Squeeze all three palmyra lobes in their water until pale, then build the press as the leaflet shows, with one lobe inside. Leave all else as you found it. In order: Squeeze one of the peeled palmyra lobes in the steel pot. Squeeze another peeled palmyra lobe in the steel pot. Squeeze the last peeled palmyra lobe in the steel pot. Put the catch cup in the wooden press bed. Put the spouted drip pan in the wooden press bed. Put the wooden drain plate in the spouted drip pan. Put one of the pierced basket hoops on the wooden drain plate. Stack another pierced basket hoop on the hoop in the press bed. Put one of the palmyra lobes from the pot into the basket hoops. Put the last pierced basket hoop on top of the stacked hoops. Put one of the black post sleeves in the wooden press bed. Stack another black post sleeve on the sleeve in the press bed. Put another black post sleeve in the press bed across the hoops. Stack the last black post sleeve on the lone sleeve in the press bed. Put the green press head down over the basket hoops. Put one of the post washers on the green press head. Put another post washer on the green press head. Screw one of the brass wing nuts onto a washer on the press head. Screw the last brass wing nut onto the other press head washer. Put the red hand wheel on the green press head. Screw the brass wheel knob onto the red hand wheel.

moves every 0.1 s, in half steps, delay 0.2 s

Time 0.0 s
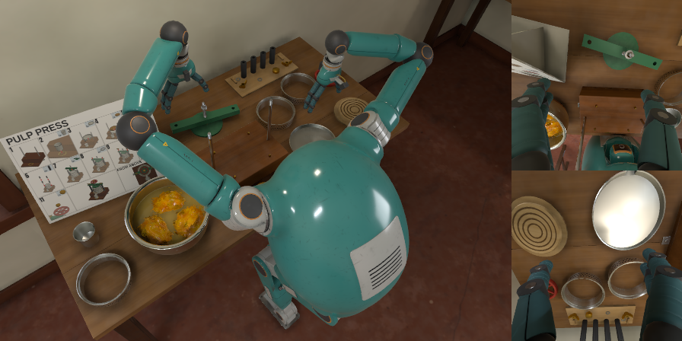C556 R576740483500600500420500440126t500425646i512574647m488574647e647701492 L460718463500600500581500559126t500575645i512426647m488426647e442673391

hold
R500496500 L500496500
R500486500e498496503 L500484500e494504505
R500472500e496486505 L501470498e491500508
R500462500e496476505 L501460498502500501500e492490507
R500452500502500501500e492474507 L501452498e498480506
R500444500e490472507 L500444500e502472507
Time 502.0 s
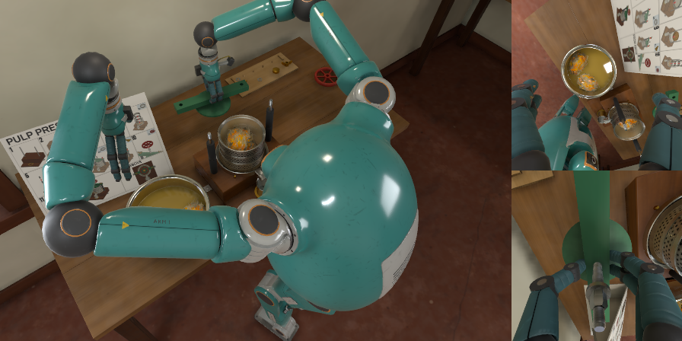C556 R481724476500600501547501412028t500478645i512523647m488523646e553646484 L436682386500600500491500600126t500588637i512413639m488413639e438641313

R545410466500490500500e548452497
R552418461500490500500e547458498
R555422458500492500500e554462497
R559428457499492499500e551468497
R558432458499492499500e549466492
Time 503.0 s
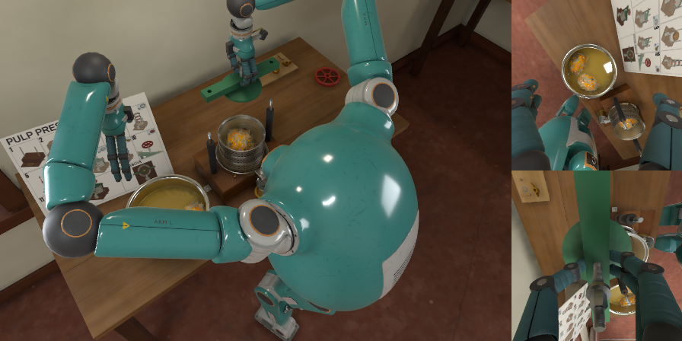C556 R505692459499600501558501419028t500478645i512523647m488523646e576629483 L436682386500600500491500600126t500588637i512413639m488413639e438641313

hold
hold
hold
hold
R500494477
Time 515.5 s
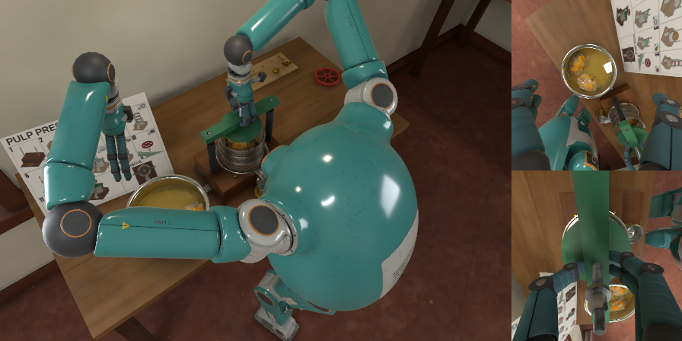C556 R504709434502600500558499419028t500477645i512522646m488522647e560629478 L436682386500600500491500600126t500588637i512413639m488413639e438642313

R500492500
hold
hold
R500498500
R500504500
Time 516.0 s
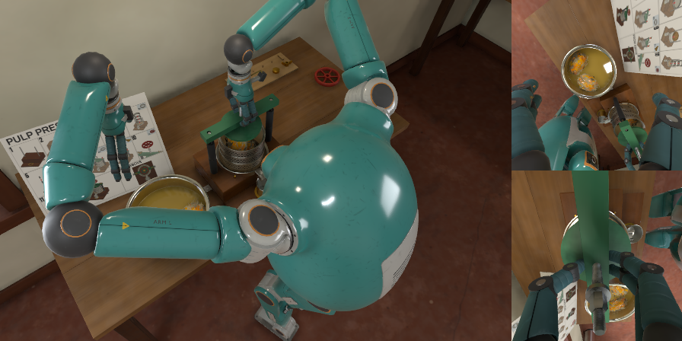C556 R504708435502600500558499419028t500477645i512522646m488522647e560629478 L436682386500600500491500600126t500588637i512413639m488413639e438641313

R500506500
R501510499
R500514500
R500500500
hold
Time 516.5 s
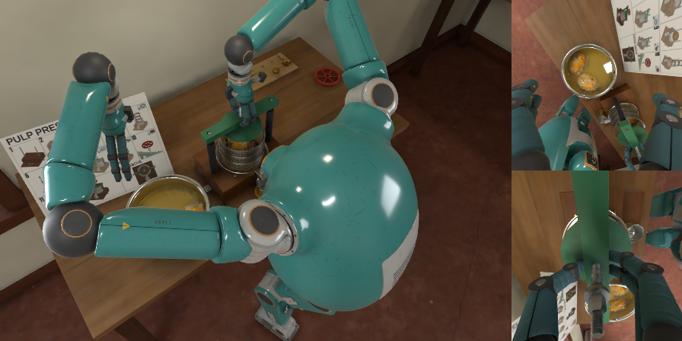C556 R504710434502600500558499419028t500477645i512522646m488522646e560630479 L436682386500600500491500600126t500588637i512413639m488413639e438641313

hold
hold
hold
hold
hold
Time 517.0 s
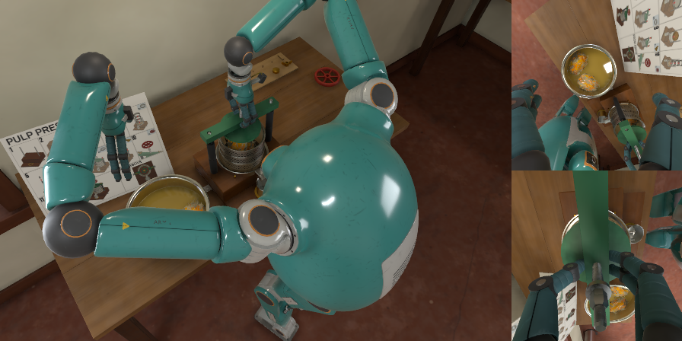C556 R504710435502600500558499419028t500477645i512522647m488522647e560630479 L436682386500600500491500600126t500588637i512413639m488413639e438641313

R501492499
hold
hold
R501494499501498499500
R501494499503498497500
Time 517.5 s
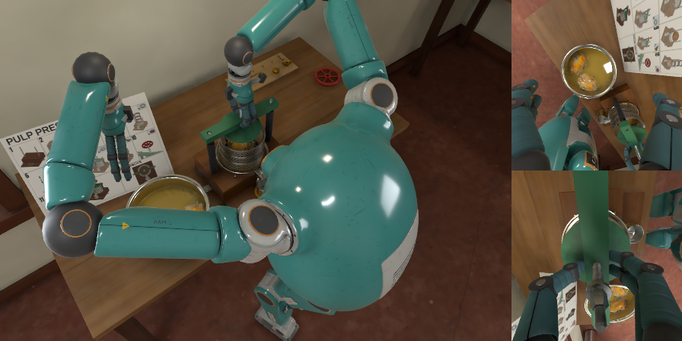C556 R504710434502600500558499419028t500477645i512522647m488522647e560630479 L436682386500600500491500600126t500588637i512413639m488413639e438642313

R499494499504500496500i500477491m500477491
R499494499
R500494497500500497500
hold
hold
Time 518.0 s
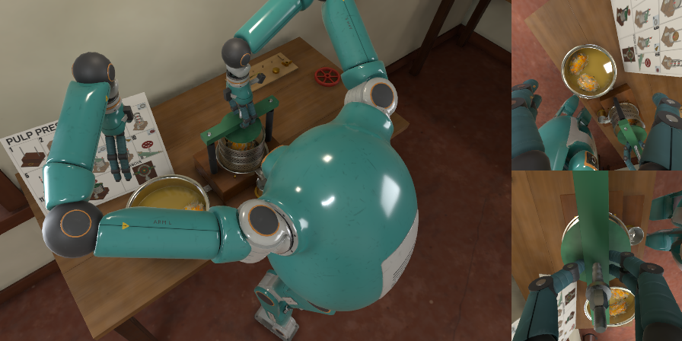C556 R504710434505600502559499419028t500477645i512522647m488522647e558630478 L436682386500600500491500600126t500588637i512413639m488413639e438642313

hold
R500496500
R501500501
R501504501
R500504500
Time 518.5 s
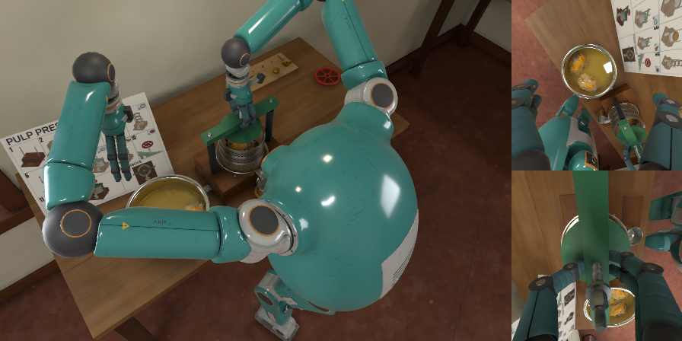C556 R504711434505600501559498419028t500477645i512522647m488522647e558630478 L436682386500600500491500600126t500588637i512413639m488413639e438642313

R500504500
R501504499
R501506499
R499506499
R499502499
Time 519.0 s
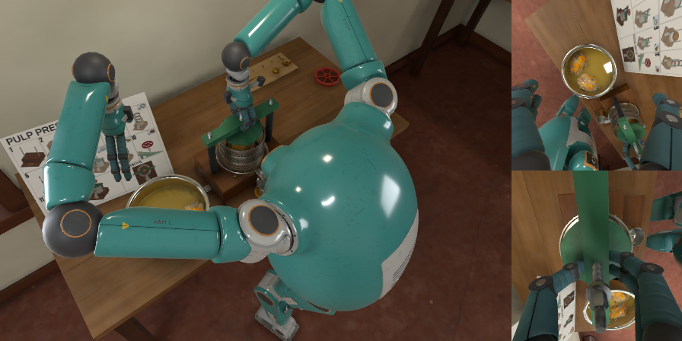C556 R505714434505600501559498419028t500477645i512522647m488522647e557632478 L436682386500600500491500600126t500588637i512413639m488413639e438642313

hold
hold
Rt500514495i500488496m500488496
R500496500t500501500i500499500m500499500
Rt500499500i500501500m500501500
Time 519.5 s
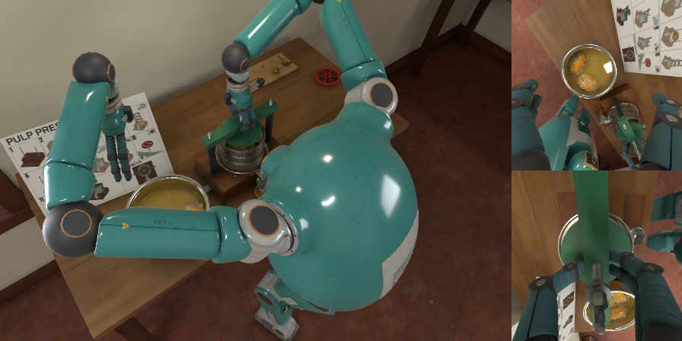C556 R504714434505600501559498419028t500477645i512522646m488522647e556632478 L436682386500600500491500600126t500588637i512413639m488413639e438642313

Rt500498500i500503500m500503500
Rt500497500i500504500m500504500
Rt500492500i500509500m500508500
Rt500490500i500509500m500509500
Rt500493500
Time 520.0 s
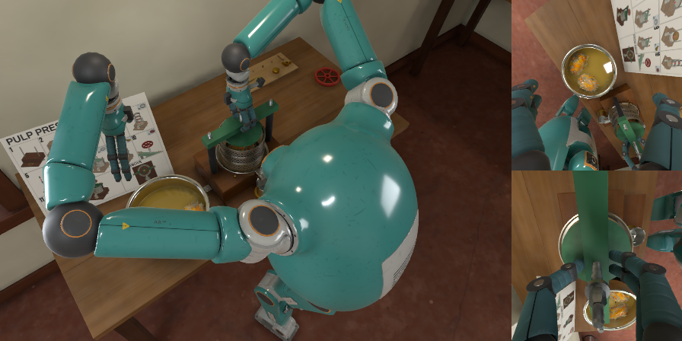C556 R504714434505600501559498419038t500472645i512527647m488527647e557632478 L436682386500600500491500600126t500588637i512413639m488413639e438642313

hold
Rt500499500
hold
hold
R500488500
